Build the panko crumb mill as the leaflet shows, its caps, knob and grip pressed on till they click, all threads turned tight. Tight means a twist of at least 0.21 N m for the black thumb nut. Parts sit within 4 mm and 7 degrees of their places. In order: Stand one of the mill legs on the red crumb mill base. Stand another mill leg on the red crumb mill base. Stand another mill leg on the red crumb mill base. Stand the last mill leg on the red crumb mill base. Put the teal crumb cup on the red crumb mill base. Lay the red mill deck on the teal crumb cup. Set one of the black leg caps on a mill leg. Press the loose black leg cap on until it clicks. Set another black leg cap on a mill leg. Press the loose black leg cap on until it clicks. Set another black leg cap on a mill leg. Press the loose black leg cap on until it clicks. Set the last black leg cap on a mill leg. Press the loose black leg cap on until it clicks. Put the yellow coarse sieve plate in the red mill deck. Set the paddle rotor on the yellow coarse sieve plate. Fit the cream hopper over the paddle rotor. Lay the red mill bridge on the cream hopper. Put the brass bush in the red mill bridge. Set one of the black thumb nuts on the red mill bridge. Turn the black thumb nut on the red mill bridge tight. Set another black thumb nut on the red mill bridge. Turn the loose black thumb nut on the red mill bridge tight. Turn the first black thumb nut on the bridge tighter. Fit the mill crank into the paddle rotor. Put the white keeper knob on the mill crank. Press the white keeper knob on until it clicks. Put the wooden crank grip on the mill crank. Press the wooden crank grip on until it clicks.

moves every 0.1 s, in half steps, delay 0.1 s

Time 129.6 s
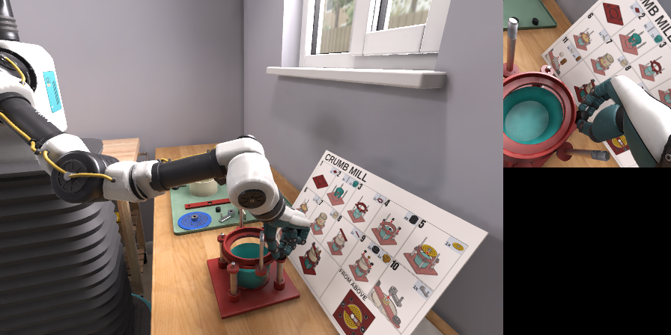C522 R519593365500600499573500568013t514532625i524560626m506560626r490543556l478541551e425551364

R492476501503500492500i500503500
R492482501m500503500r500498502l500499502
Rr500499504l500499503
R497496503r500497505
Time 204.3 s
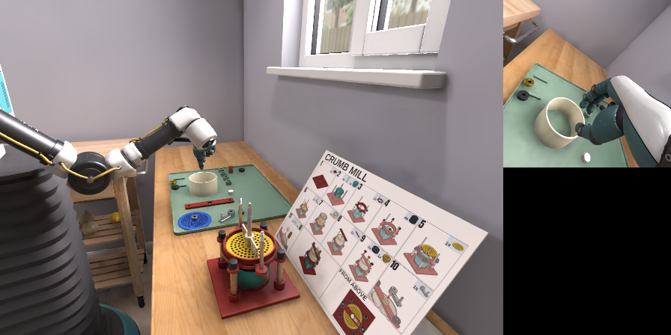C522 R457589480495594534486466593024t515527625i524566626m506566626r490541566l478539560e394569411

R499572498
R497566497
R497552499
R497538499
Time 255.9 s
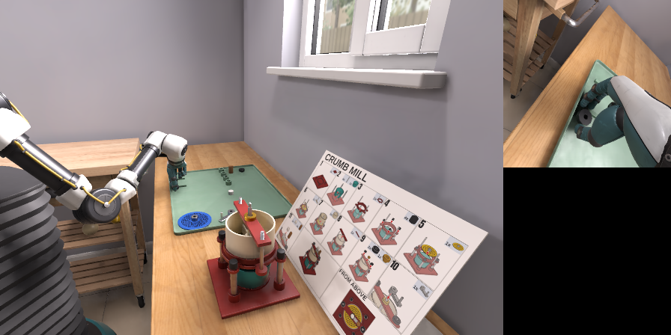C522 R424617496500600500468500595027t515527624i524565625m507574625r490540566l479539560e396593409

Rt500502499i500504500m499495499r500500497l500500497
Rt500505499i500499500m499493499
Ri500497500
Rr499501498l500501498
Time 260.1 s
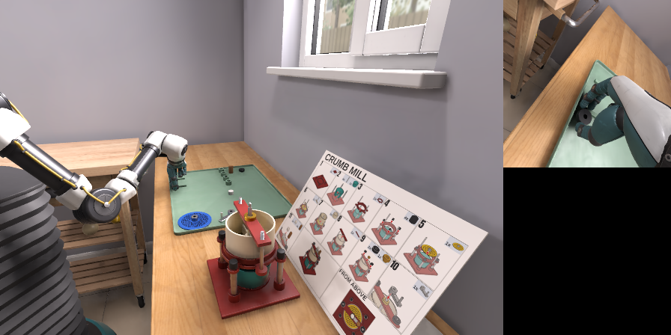C522 R424617496500600500468500595027t515527624i524567625m506573625r490541561l479540555e396593409

hold
hold
hold
hold
R499486498
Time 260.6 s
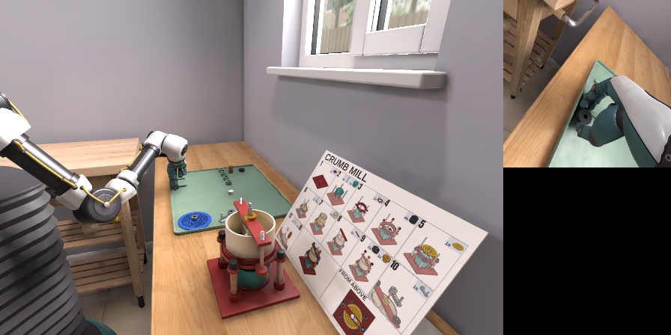C522 R424617496500600500468500595027t515528624i524567625m506573625r490541561l479540555e396593409

R499464498
R504436498t501504500i500499500m500494499l500500499
R510412498t501504499i500497499m500496499r500500499
R527406493500498500500t501505499i500497499m500496499r500501498l500500498
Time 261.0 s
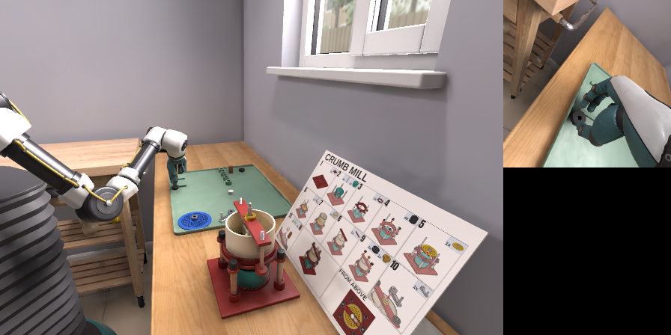C522 R425609496500600500468500595021t515531623i524567625m506567624r490541561l478540555e400590411

R551410487500496500500t500500501i500497500m500497501r500499505l501499505
R569418484501494502500i500499501r500499506
R577422481501494502500i500499501m500498501
R578422480500494500500i500501500m500499500
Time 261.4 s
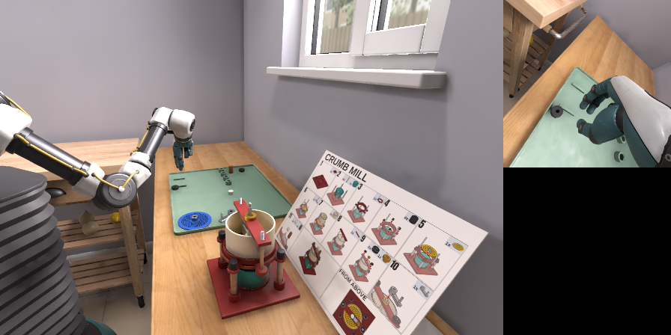C522 R437592493500600500465500594017t515532624i524564625m506563625r490540565l479539559e413578411

R578422480500492500500t500506499i500497500m500497499r500500499l500500499
R578422480500492500500t500502500i500499500m500499500r500501500l500500499
R577426481500494500500t500506498i500497499m500497499r500500498l500500498
R569432484501496497500t500497501i500500501m500501501r500500501l500500501
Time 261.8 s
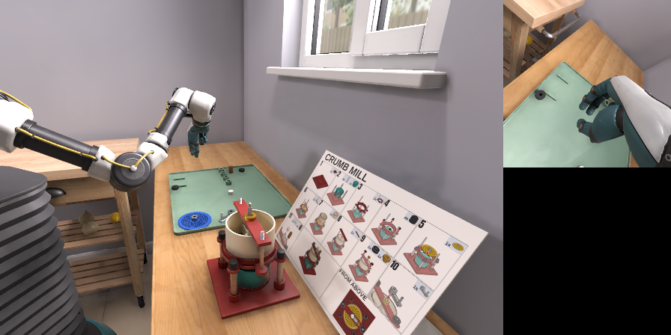C522 R454576490499600500460500592012t515535624i524562625m506561625r490540565l479539559e422563416

R553446487501496497500i500500501
R533464491
R513480495
hold
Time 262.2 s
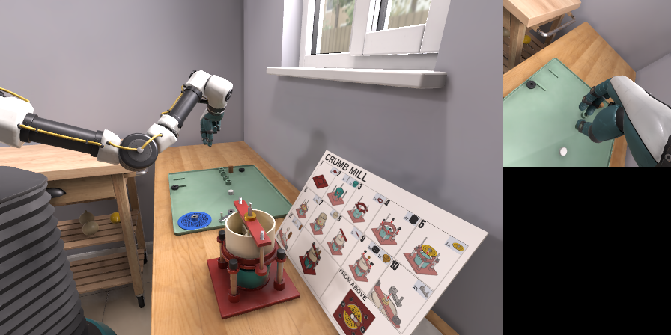C522 R464567487500600500458500591015t515532624i524562626m506562625r490540566l479539560e425555420

hold
hold
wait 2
R496498500
hold
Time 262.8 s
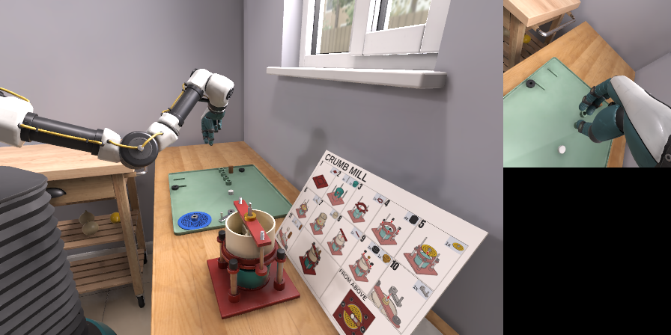C522 R464567487500600500458500591015t515532624i524562626m506562625r490540566l479539560e424556420

hold
R497496497
hold
R493500499t500494500i500505500m500505500
R474516505t500488500i500512500m500512500
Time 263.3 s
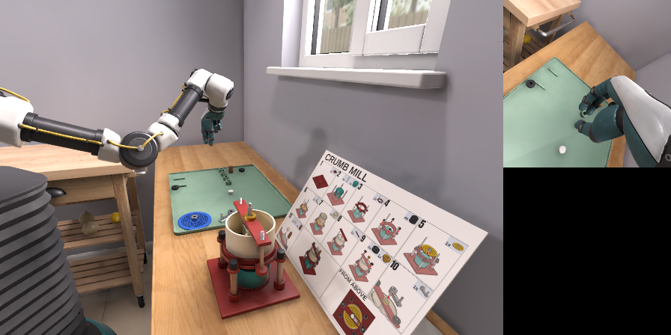C522 R464567487500600500458500591015t515532624i524562626m506562625r490540566l479539560e424556420

R452538509500502500500
R431558511500504500500
R421568514500506500500t500497500
R415572514500506500500
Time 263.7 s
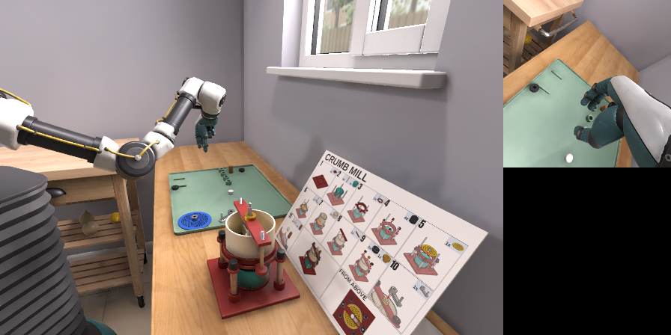C522 R454577489500600500460500592038t515521624i524574626m506574625r490540566l479539560e420567413

R416572516500506500500
R414574517501506502500
R416574516501508502500
R422576515500506500500
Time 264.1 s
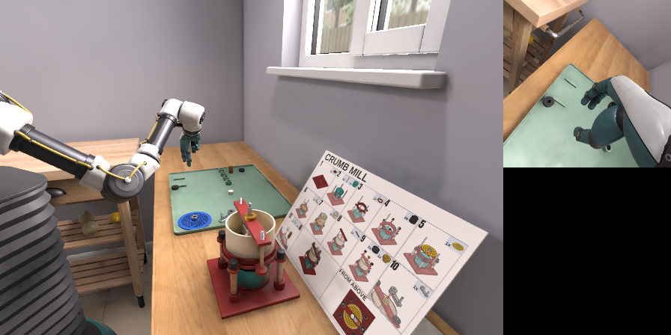C522 R437593493500600500464500593039t515520624i524574626m506574625r490540566l479539560e410581410

R434578513500504500500
R457578507
R481572501500502500500
R496556500
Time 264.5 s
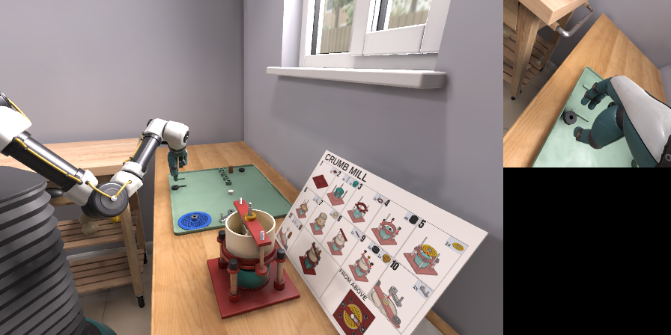C522 R425609495500600500467500594039t515520624i524574626m506574625r490540566l479539560e399591409

R497540499
R498518501
hold
hold
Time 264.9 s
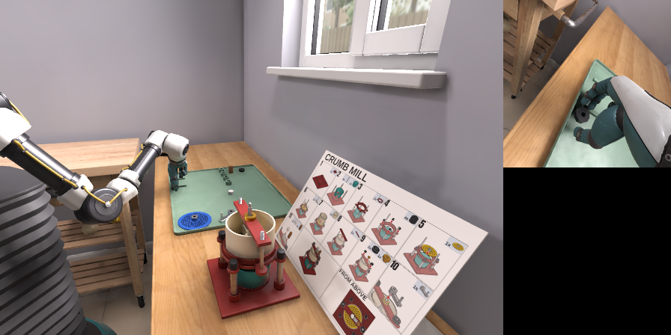C522 R425616495500600500468500595039t515520624i524574626m506573625r490540566l479539560e397592408

R501498493
R504498488
R506498482497502499500
R504498479
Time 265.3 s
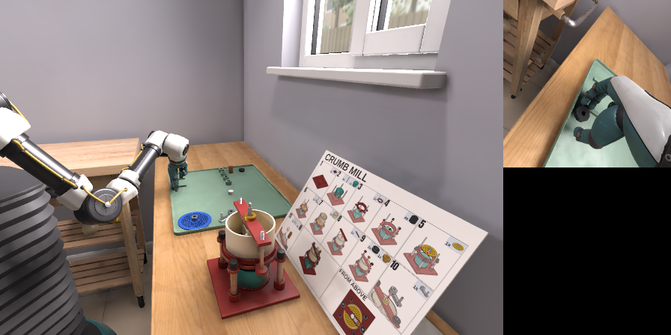C522 R426616494500600500468500595039t515520624i524574626m506574625r490540566l479539560e398592406

R503498477
R504496479
R501496493
R496498506
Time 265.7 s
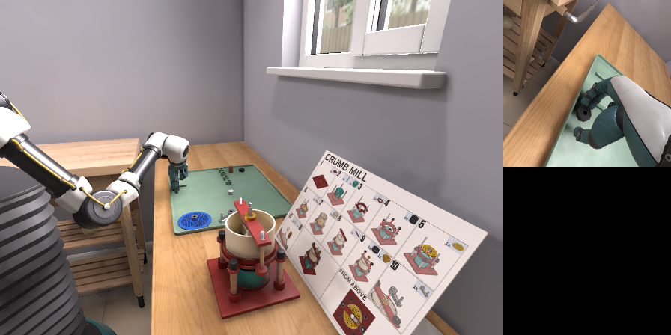C522 R428617490500600499468501595039t515520624i524574626m506574625r490540566l479539560e400591402

R493502509
R496504506
hold
hold
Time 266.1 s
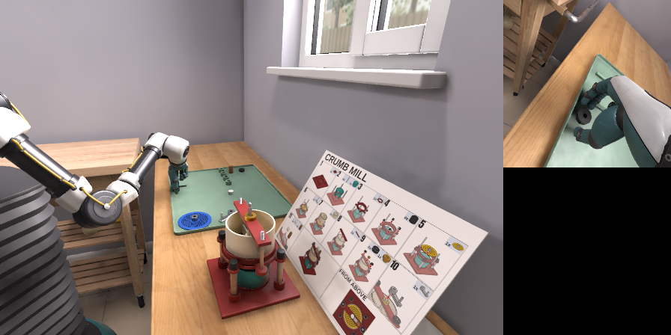C522 R427618491500600499468501595039t515520624i524574626m506574625r490540566l479539560e399592404

hold
hold
Rt500507500i500492500m500494500
Rt500503500i500497500m500499500
R497498499t500508499i500495499m500497499r500500499l500500499
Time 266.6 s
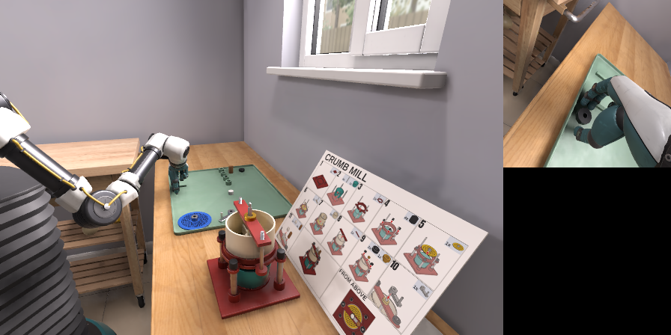C522 R427618491500600499468501595031t515524625i524569626m506570625r490540566l479539560e399592404

Rt501512497i499494498m500494498r500500497l501500497
Rt500504500i500494500m500495500r499500500l501500500
Rt500498501i500499501r500500501l500500501
Rt500499501i500501500m500502501
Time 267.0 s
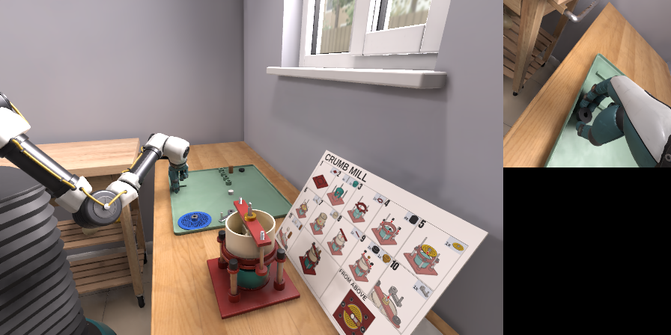C522 R427618491500600499468501595024t515527624i524566626m506567625r490540565l479539559e399592404

Rt501507498i500499499m500499499r500500499l500500499
Rt501515496i499493498m500494498r500500497l501500497
Rt501515496i499491498m500492498
R497492499t501512497r500500497l501501497
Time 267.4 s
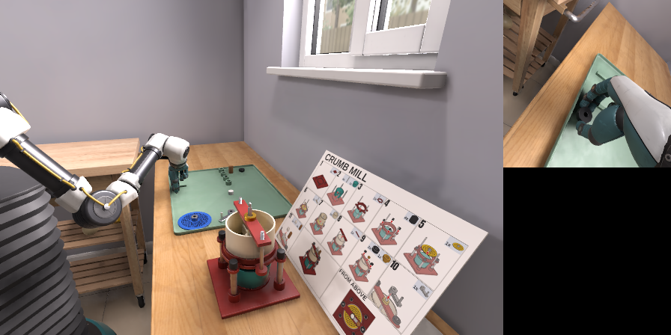C522 R427618491500600499468501595021t515530624i524566625m506566625r490540563l479539557e399592404

R497472499t501510497i499493498m500495498r500500497
R500450500t501508498i499494499m500497499l500500498
R506424500502498499500r500500497l500500498
R516410496l500500498
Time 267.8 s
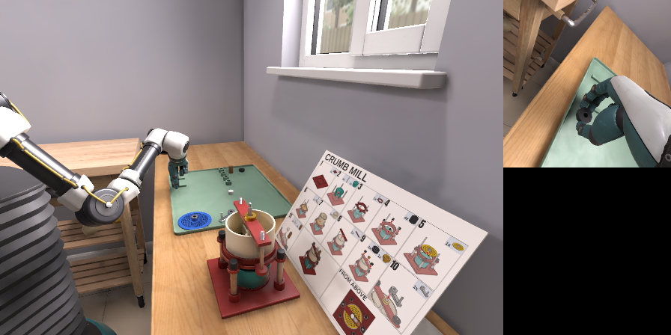C522 R428610491500600500468500595021t515529624i524566626m507566625r490540561l479540555e402589404

R539406495500496500500r500501497l500501498
R559414491498494501500
R572420490500494500500r500501498l500501498
R575422488500494500500
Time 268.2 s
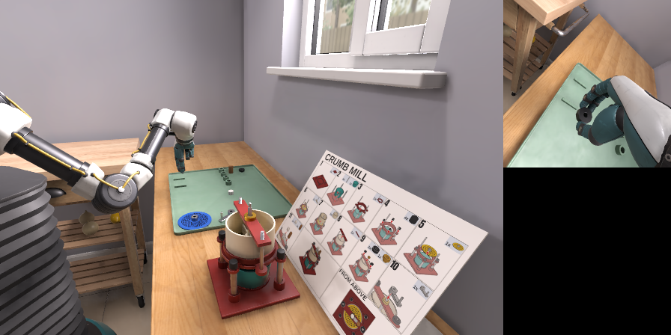C522 R439592490500600499465501594021t515529624i524566626m507566625r490541558l478541552e414578407

R577422487500494500500
R577420487500492500500r500501499l500501499
R573424489500492500500
R572426490500494500500
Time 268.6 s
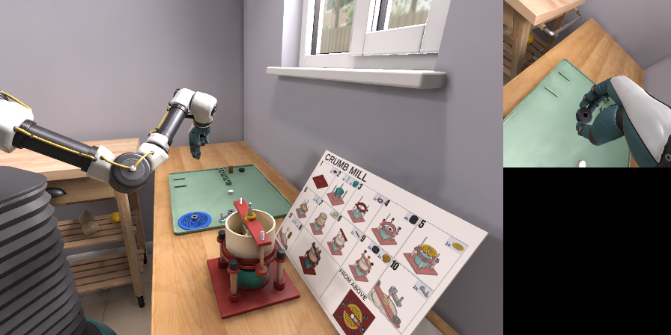C522 R455577488500600500460500592021t515529624i524566626m507566625r490542557l478542551e422565413

R560438492499496498500r499501499
R543452493501496497500
R520472496
R506488498
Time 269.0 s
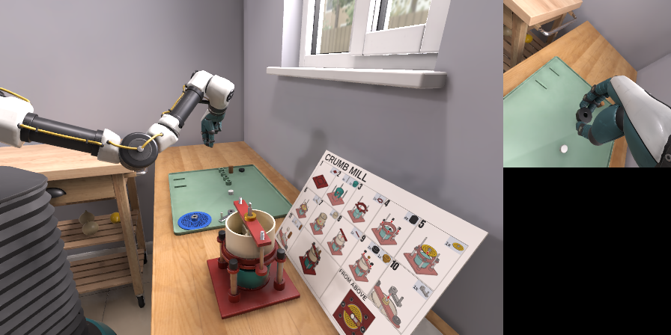C522 R465568486500600500457500590021t515529624i524566626m507566625r490542556l478542551e425555420

hold
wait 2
B500500497
B500500487
R497496497 B499500472
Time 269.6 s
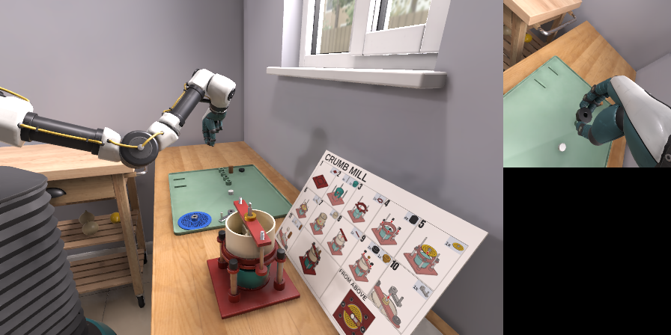C522 R466568486500600500458500591021t515529624i524566626m507566625r490542556l478542551e425555418

B499499458
B499499446
B498499437
B498499431
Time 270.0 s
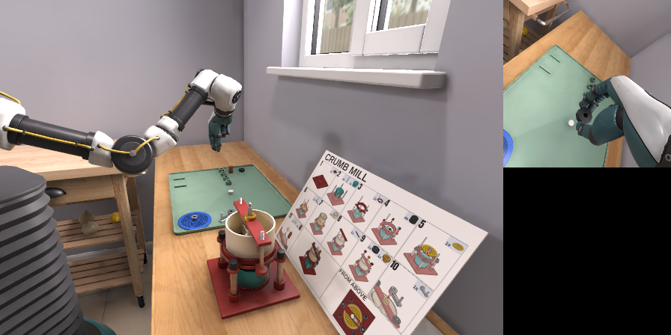C522 R476568462500600500471500596021t515529624i524566626m507566625r490542556l478542551e426555399

B498499428
B499499430
B499499433
B498499439
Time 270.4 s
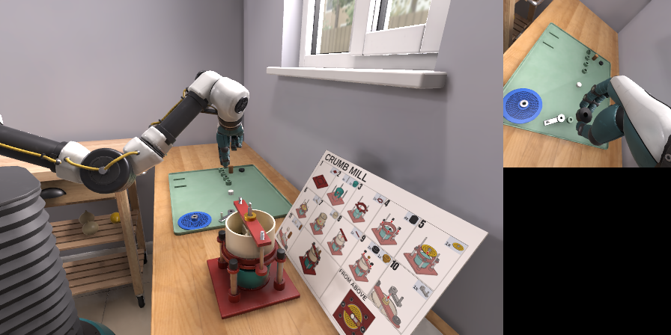C522 R485567424500600500492500600021t515529624i524566626m507566625r490542556l478542551e423555373

B498499451
B499500462
Rt502508498r500501500 B500500476
B500500490
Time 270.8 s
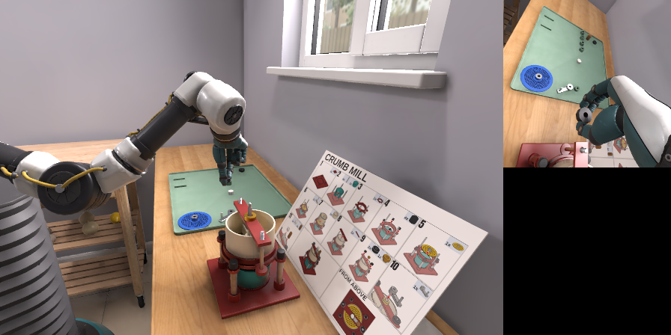C522 R486567398500600500507500600021t515529624i524566626m507566625r490542556l478542551e419555359

hold
hold
hold
hold
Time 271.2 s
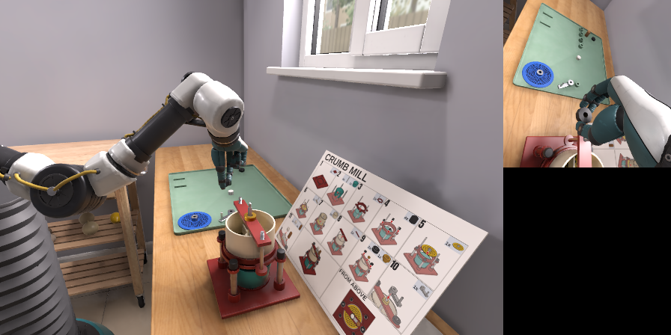C522 R487568397500600500507500600022t516529624i524566626m507566625r490543556l478542551e418555359

hold
hold
R515488489500498500500
R536484476500496500500
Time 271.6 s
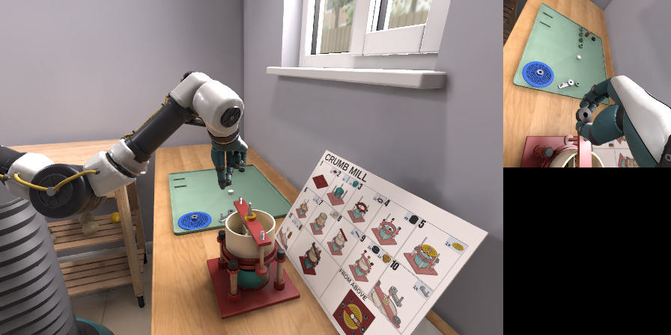C522 R488567396500600500507500600022t516529624i524566626m507566625r490543556l478542551e419554360

R546488470500494500500
R543500473498494501500
R524514484t501510498i499493498m499495498
R506524493499498498500t501512497i499492497
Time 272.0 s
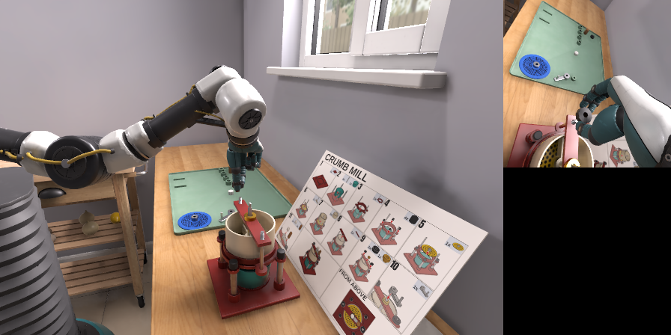C522 R496568391499600500503500600021t516529624i524566626m506566625r490543556l478542551e423541367

R497518497
Rt501513497i499492498m500495499
hold
hold
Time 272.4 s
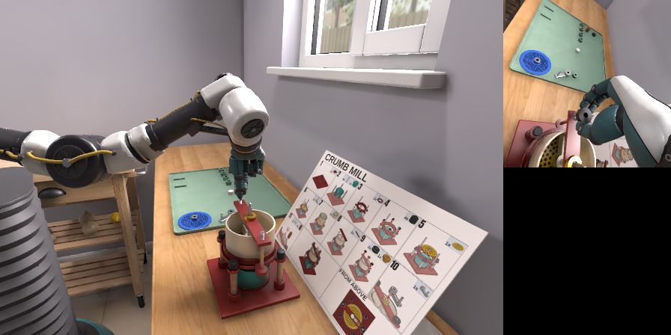C522 R497570391500600500503500600021t515529624i524566625m506565625r490543556l478542551e423543366

hold
hold
hold
R494496500
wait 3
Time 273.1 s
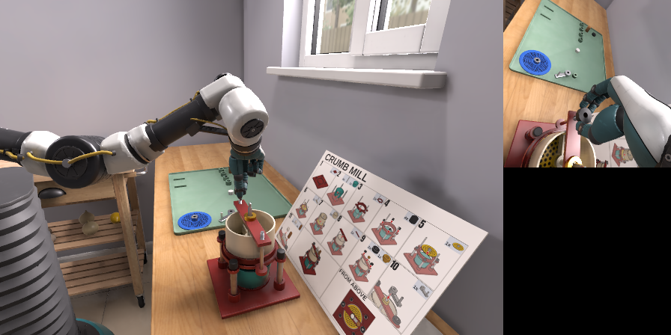C522 R497570391500600500503500600021t515529624i524566625m506565625r490543556l478542551e423543366

R494498500
R494500500
R495504498
R496506500
R494508500
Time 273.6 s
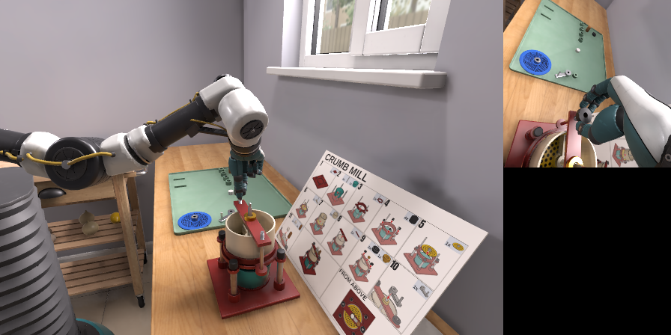C522 R496571391500600500503500600021t515529624i524566625m506565625r490543556l478542551e423544366

R494508500
R496506500
R496504500
R494504500
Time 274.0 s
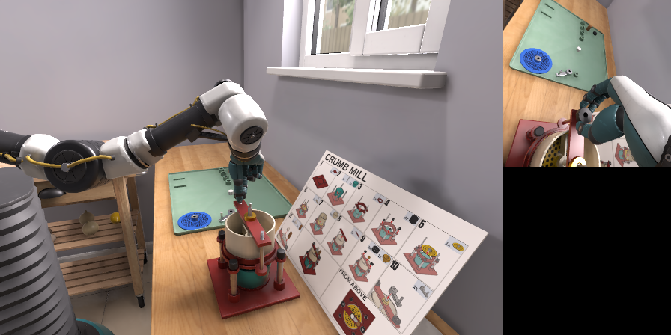C522 R496574391500600500503500600021t515529624i524566626m506565625r490543556l478542551e422545366

R496504500
R496502500
hold
hold
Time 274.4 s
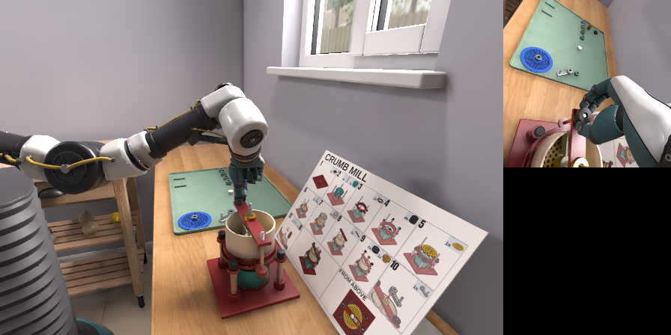C522 R496575391500600500503500600021t515530624i524566626m506565625r490543556l478542551e422546365

hold
hold
R496496500500512500500
R496496502500526500500
R496496502499548498500
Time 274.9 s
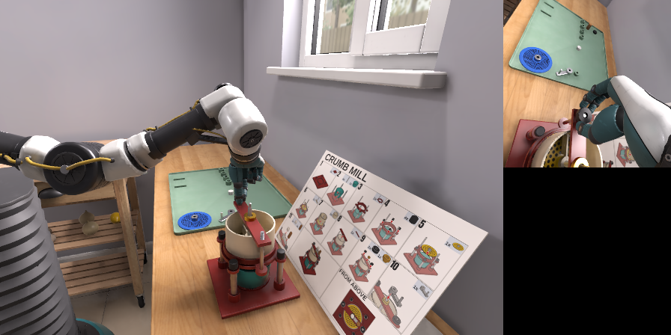C522 R496575391500600500508500600021t515530624i524566626m506565625r490543556l478542551e421549363

R496496502499568498500t501510497
R494498500502584499500t501509498i499493498m500496498
R494498502502594499500t502511497
R496496502500600500500t502509498
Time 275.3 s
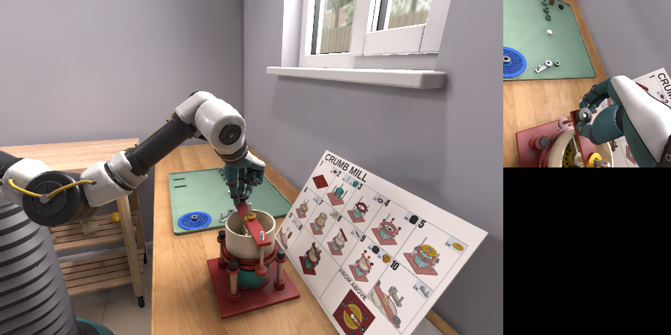C522 R496575391500600500555500583021t514529624i524565625m506565625r490543556l478542551e414562353

R497498503500602500500t503511497
R498498501500600500500t503512497i499492498m500495498
R498496501500602500500t503513497m500494498
R498496501500602500500
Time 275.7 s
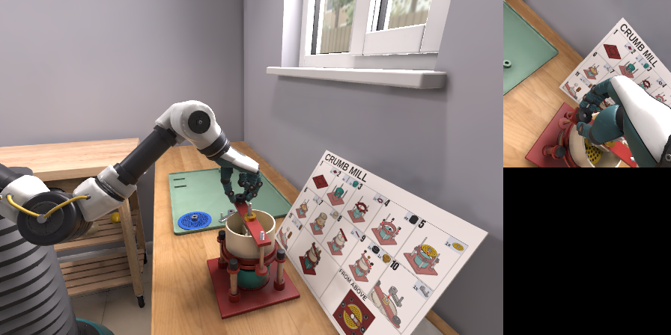C522 R496575391500600500596500527021t514529624i524565625m506565625r490543556l478542551e410571362

R496498502500600500500
R496498500498602501500m500495498
R496496500498602501500
R496496502498600501500
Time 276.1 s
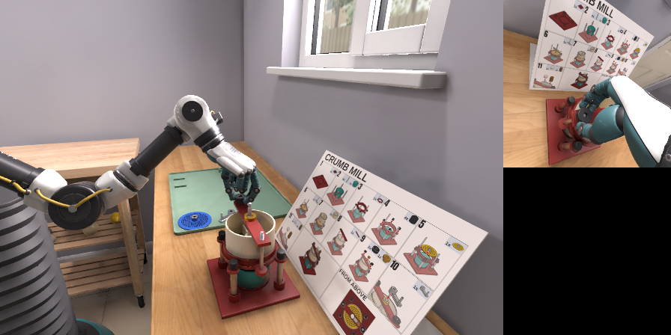C522 R496575391500600501590500456020t514529624i524565625m506565625r490543556l478542551e410569382

R498498501498598501500t503511497i498493498m500496499
R498496501498588501500t503510498i498494498m500497499
R496496500498572501500t503509498
R496496500500542500500
